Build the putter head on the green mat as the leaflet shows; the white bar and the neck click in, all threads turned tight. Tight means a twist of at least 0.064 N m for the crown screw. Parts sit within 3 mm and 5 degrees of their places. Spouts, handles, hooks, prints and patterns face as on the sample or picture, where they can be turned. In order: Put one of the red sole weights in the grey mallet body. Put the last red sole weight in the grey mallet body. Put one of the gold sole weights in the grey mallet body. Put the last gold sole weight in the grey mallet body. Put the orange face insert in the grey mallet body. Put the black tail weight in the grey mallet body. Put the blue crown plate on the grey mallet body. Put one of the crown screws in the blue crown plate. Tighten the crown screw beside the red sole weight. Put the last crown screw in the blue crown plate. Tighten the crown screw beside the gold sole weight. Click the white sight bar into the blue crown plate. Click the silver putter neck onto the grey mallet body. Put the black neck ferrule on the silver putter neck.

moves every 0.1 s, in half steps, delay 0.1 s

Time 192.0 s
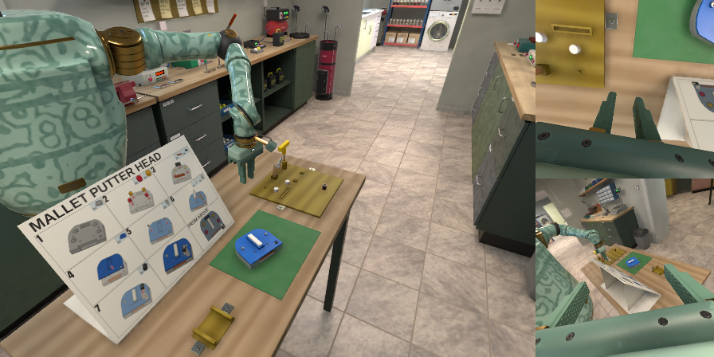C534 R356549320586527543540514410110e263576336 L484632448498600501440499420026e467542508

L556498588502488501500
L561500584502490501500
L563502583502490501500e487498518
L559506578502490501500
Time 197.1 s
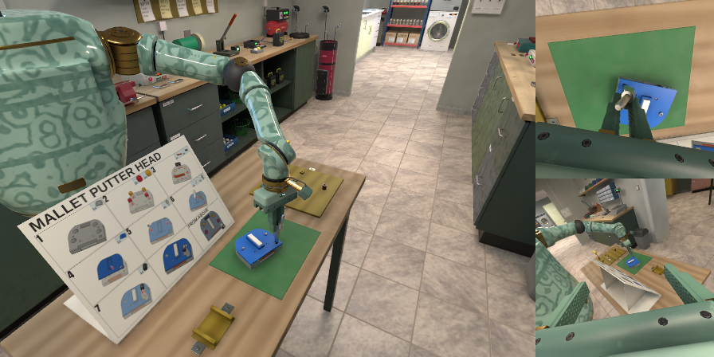C534 R356549320586527543540514410110e263576336 L506638396500600491425494434013e480554462

L499504502
L499508502
L497510500
L498508499
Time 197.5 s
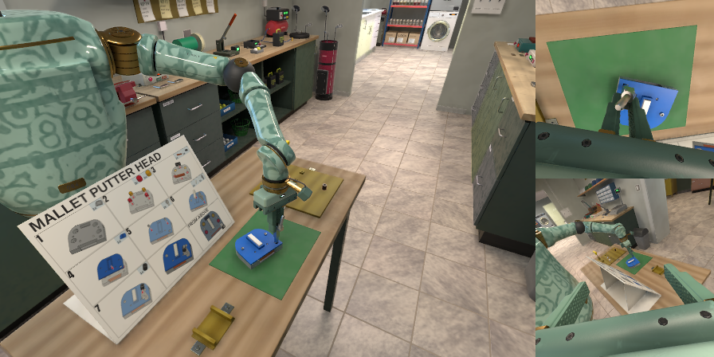C534 R356549320586527543540514410110e263576336 L505639396500600491425494434013e480555462

L498506499
L500504500
L499502502
hold
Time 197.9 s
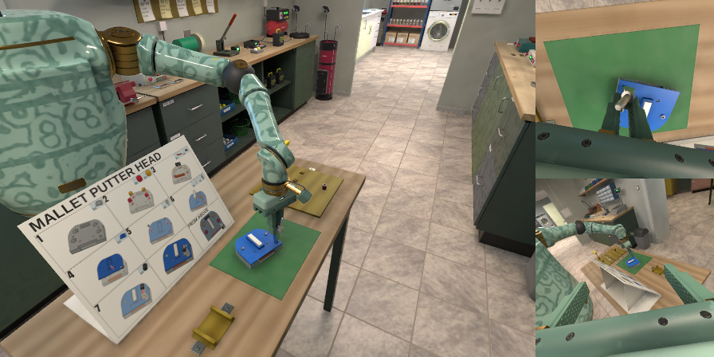C534 R356549320586527543540514410110e263576336 L505641396500600491425494434013e480556462

L499502504
hold
L500500500506500499500
L500498497511500498500
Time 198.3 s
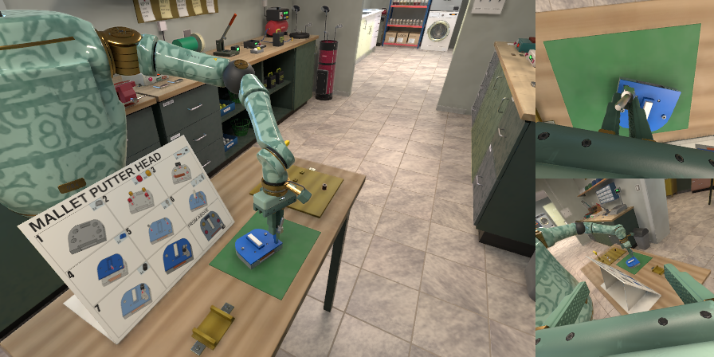C534 R356549320586527543540514410110e263576336 L505641397500600490425494434013e480556462

L498500496511500498500
L498500496511500498500
hold
hold
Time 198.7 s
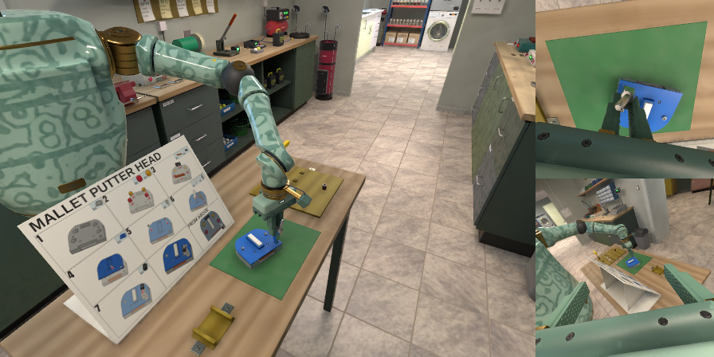C534 R356549320586527543540514410110e263576336 L505641396501600498425500434013e480556457

hold
L500504500
L500510500
L498514499
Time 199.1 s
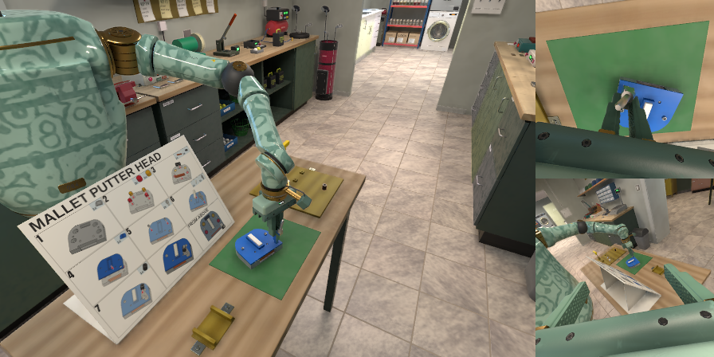C534 R356549320586527543540514410110e263576336 L505642396501600499425500434013e480556456

L498512499
L500512500
L499514502
L499520502
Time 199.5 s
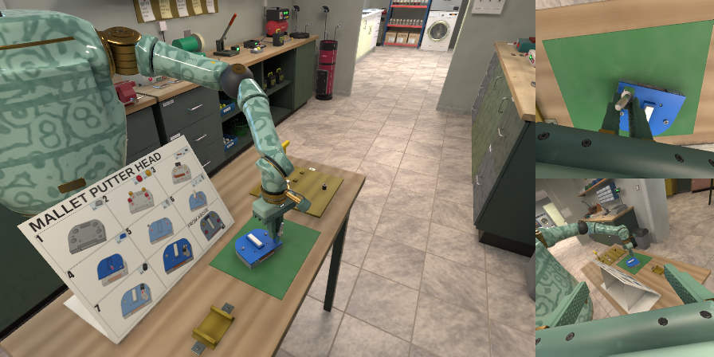C534 R356549320586527543540514410110e263576336 L505644396501600499425500434013e479557455

L499524502
L499528502
L497532500
hold
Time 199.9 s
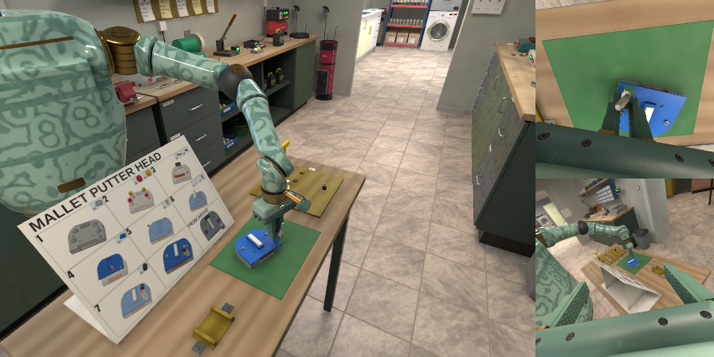C534 R355549320587527543540514410110e263576336 L505644396501600499425500434013e479557455

hold
L499534502
hold
hold
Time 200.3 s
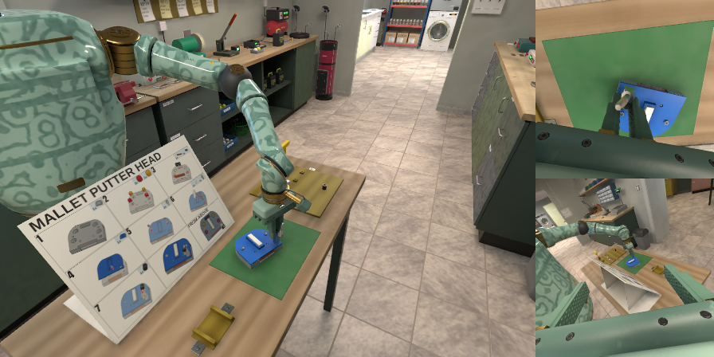C534 R355549321587526543540514410110e264576336 L505644396501600499425500434013e479558455

L497524500
L497514500
L497506500
L497498500
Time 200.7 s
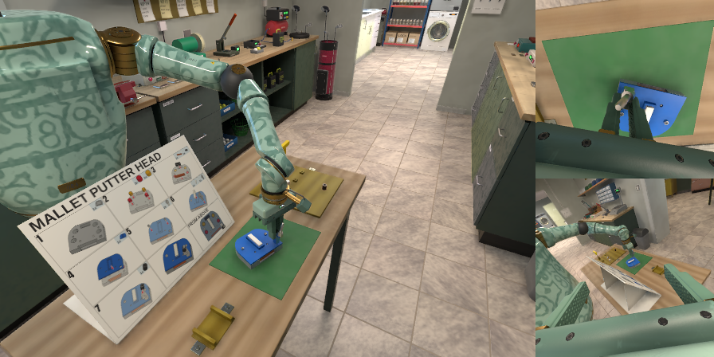C534 R356549320586527543540514410110e263576336 L505644396501600499425500434013e479557455

L497496500
hold
hold
L498496499500500500510
L500496500500500500508
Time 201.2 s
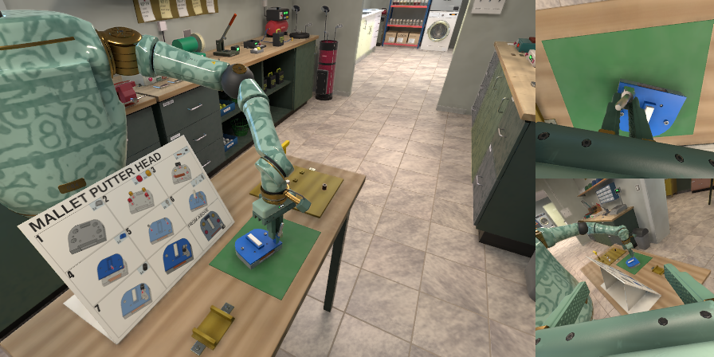C534 R356549320586527543540514410110e263576335 L505644396502600499425501434013e480557456

hold
hold
hold
hold
L500484500
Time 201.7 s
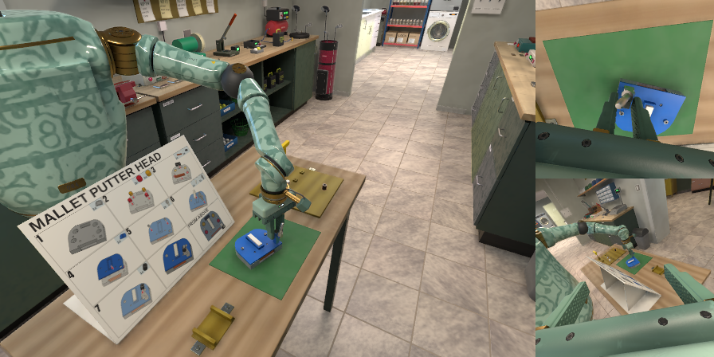C534 R356549320586527543540514410110e263576336 L505643396502600499425501434021e480557456

L500468503500500500509
L501452518501494498500
L503446542501488496500
L509458574499480492500
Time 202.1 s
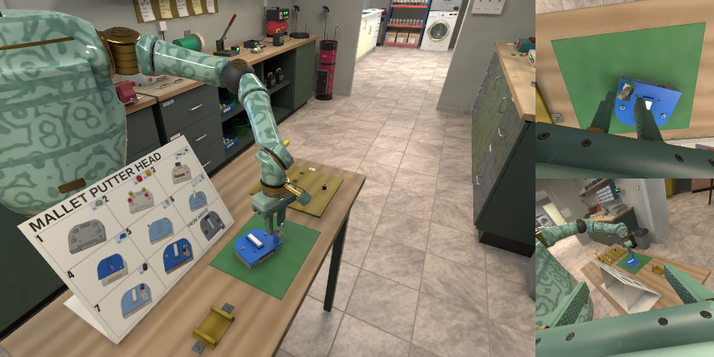C534 R356549320586527543540514410110e263576336 L505638397502600499426501433030e480554459

L511478601498474489500
L512486612497472488500
L515488612497470488500
L525490609497468488500
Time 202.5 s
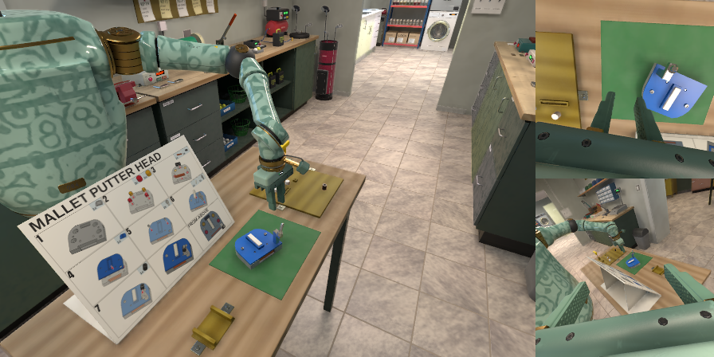C534 R356549320586527543540514410110e263576336 L507631416510599499439505421030e480548479

L536492608497468485500
L554496601495466484500
L567500594494466485500
L581504579492468487500
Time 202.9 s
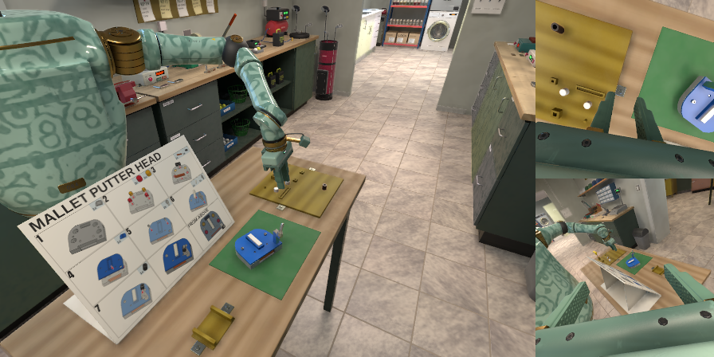C534 R356549320586527543540514410110e263576336 L516630441522598499464507407030e473544499

L591506569492470487500
L598510560491470486500
L600512554491470486500
L598516550491472486500e517512468
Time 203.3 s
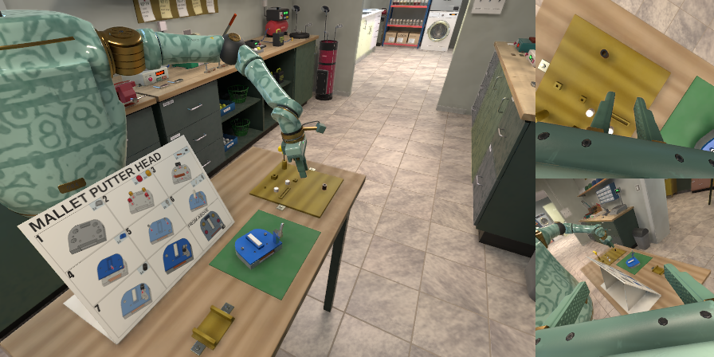C534 R356549320586527543540514410110e263576336 L533631454530595499483504402030e472545500

L588524542492476487500
L559538528494484491500
L526554512
L506552502500500497500
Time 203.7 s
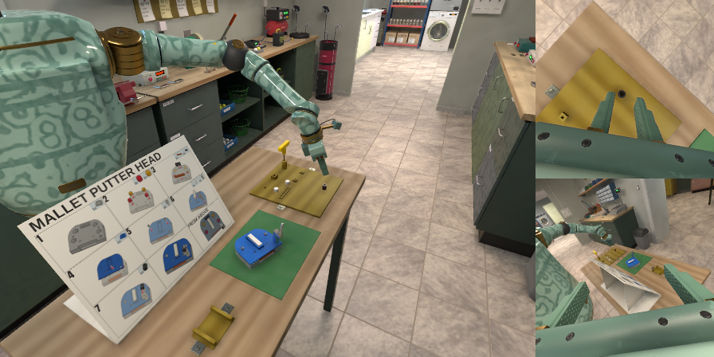C534 R356549320586527543540514410110e263576335 L550636463538593500501499400030e475548493

L500540497
L498522499
hold
hold
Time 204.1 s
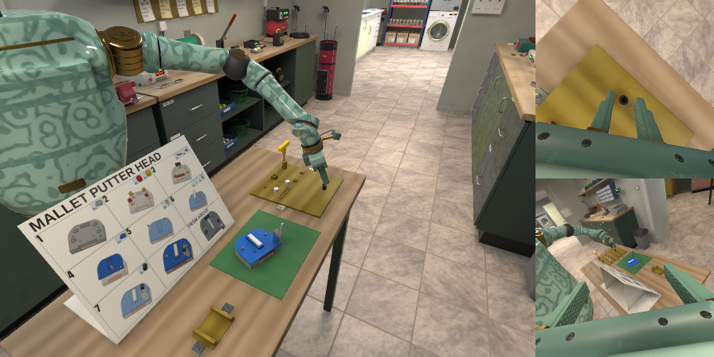C534 R356549320586527543540514410110e263576335 L551645464539592500501499400030e476553489

hold
hold
L500508500
L498516499
L498524499
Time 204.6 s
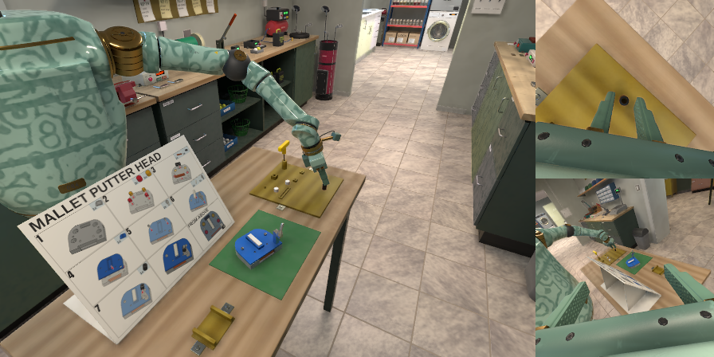C534 R356549320586527543540514410110e263576335 L551646464539592500501499400030e476554488

L500526500
L500522500
L500514500
L500506500
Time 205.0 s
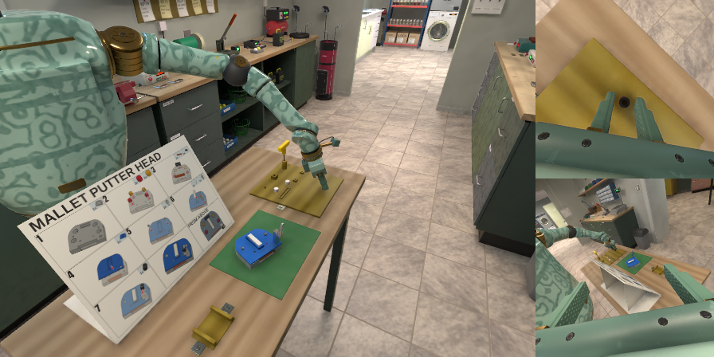C534 R356549320586527543540514410110e263576335 L551651463539592499501499400030e476557485

hold
L499500502
L499500502500500500478
hold
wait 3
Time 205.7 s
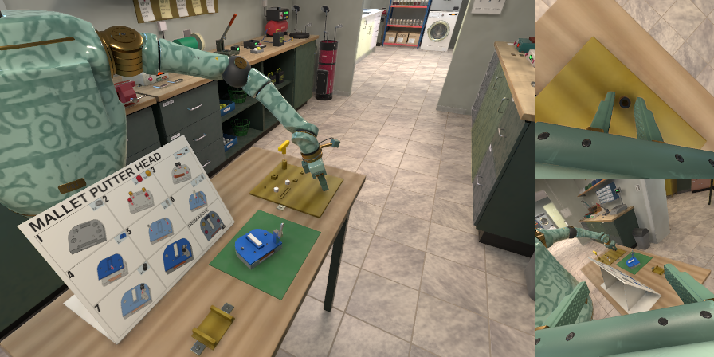C534 R356549320586527543540514410110e263576335 L551652463539592500501499400030e476558485

hold
hold
hold
L498484499
L496466495
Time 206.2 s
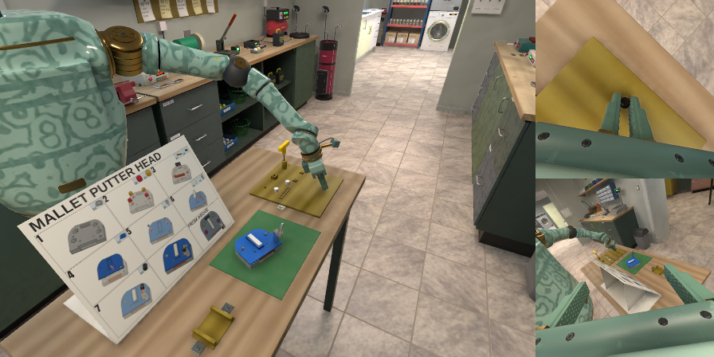C534 R356549320586527543540514410110e263576335 L551651463539592500501499400013e476558485

L483452469498500503500
L466446442494502508500
L455446420493504510500
L449452411490506510500
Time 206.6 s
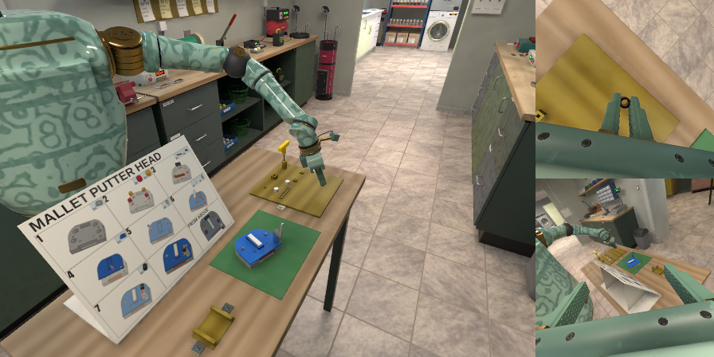C534 R356549320586527543540514410110e263576335 L545640453535593496500496400013e476550490

L446456406489506512500
L446460406489506512500
L444462402489506512500
L444466402492506511500e509488474
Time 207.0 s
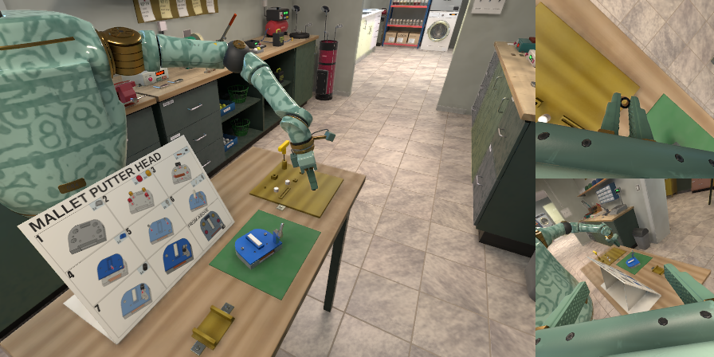C534 R356549320586527543540514410110e263576335 L535632435529595488496489401013e477548490

L442468401490506510500
L442472401489506512500
L441478402489506512500
L443482404489506512500
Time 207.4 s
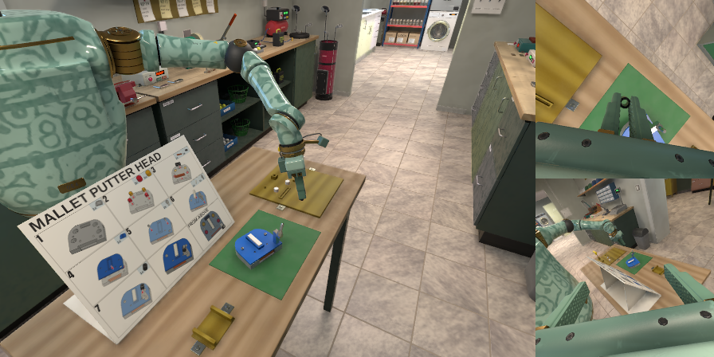C534 R356549320586527543540514410110e263576336 L523626414521596480493481402013e479546484

L446488409490506510500
L452496421491504508500
L466510449494502505500
L481520478
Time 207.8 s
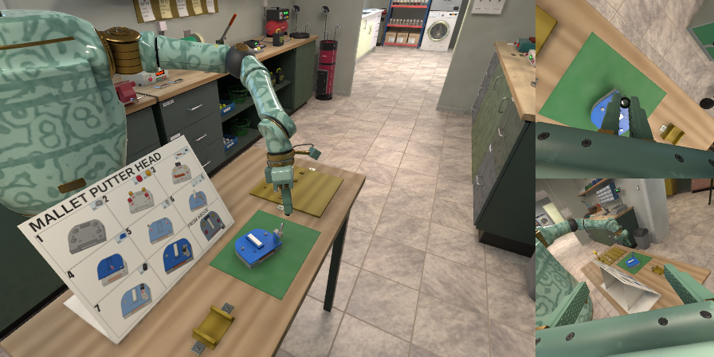C534 R356549320586527543540514410110e263576336 L513624396514595473491474404013e480548475

L494518495
hold
hold
hold
L499504502
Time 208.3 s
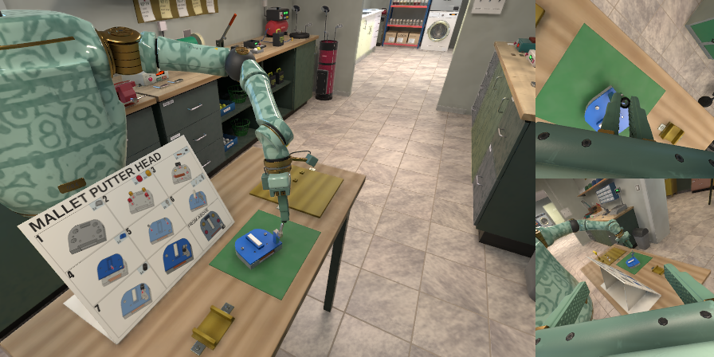C534 R356549320586527543540514410110e263576336 L512627395513595472491473404013e481550473

L497508500500502503500
L496508499
L496506499
L496506499
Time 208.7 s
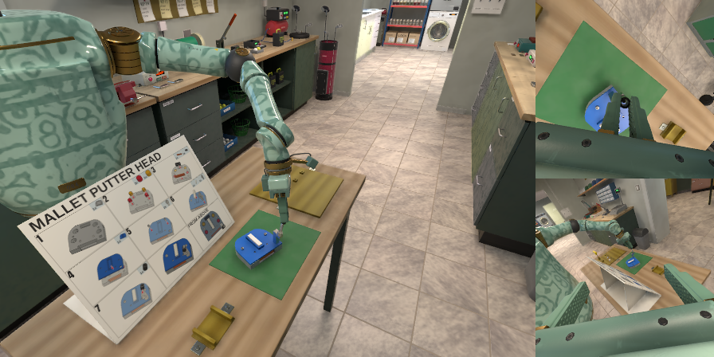C534 R356549320586527543540514410110e263576336 L511629394512595472490474404013e481550472

L498506499
L498504499
hold
hold
L498506499
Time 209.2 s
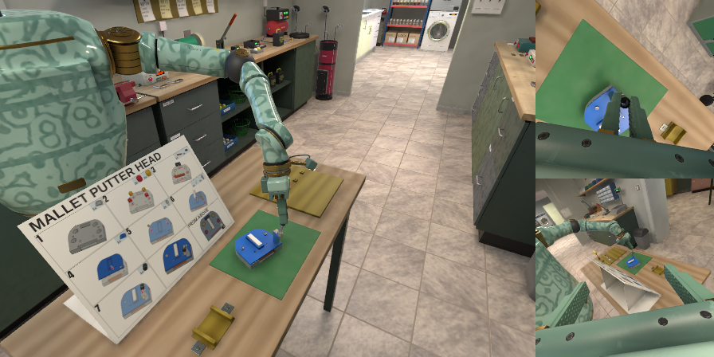C534 R356549320586527543540514410110e263576336 L511630394512595472490473404013e481551472

L497510498
L497514498
L497516498
L495518496
